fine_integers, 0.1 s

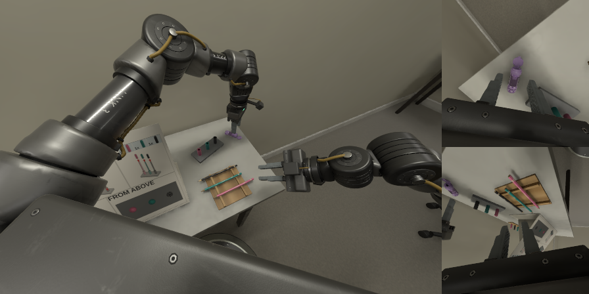R 373 -56 136, 7 79 -61, -91 -20 -36, 24. L 626 73 67, 0 -1 -100, -98 18 0, 46. Base. Head 14 52. Camera 123 17 549, 60 15 -78, 25 -97 0
37280,-5615,13595,-18903,12780,5484,2369,62574,7263,6683,20027,-24114,70,4601,0,0,0,2495,9014

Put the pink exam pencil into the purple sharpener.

36183,-659,10412,-22658,12408,5233,2369,62557,7338,6682,20008,-24120,79,4601,18,0,-2,2485,9013
